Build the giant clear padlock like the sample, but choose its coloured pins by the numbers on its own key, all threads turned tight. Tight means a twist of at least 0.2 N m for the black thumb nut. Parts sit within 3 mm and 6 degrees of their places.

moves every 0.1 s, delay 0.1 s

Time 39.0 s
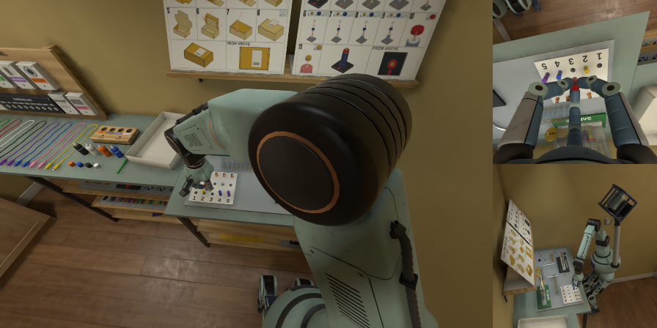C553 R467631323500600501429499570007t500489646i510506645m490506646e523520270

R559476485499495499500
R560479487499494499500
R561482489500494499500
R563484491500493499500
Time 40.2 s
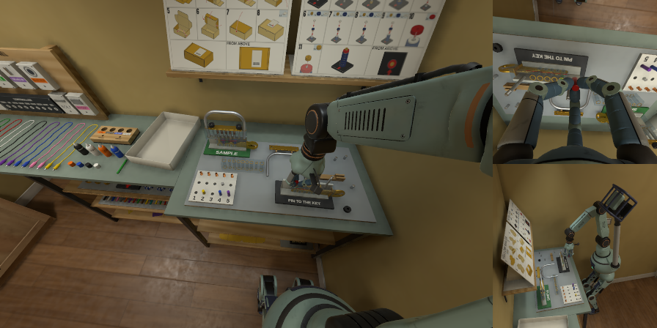C553 R544618320499600500413499549007t500489646i510506645m490506646e552506248

R525529525500497499500
R514526517
R505521507
R501511502
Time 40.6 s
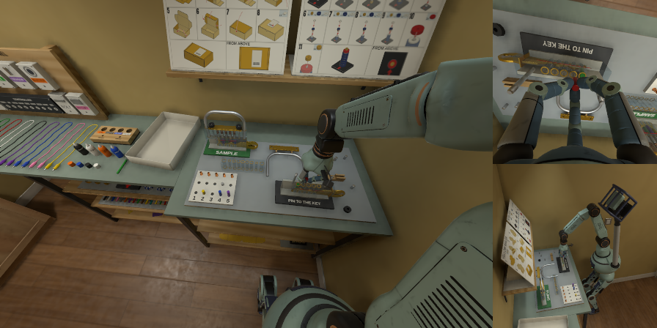C553 R555629329499600499411500546007t500489646i510506645m490506646e553511262

hold
hold
hold
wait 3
R500502500
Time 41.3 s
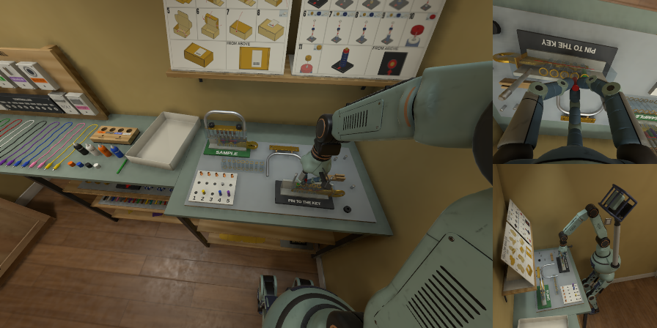C553 R555632330500600500411500546007t500489646i510506645m490506646e553512264

R500505501
R500507501
R500507500
R500509499
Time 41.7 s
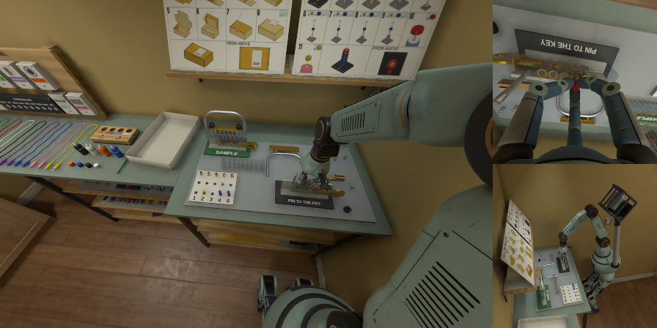C553 R555634330500600500411500546007t500489646i510506645m490506646e553513266

R500510499
R500506500
R500502500
hold
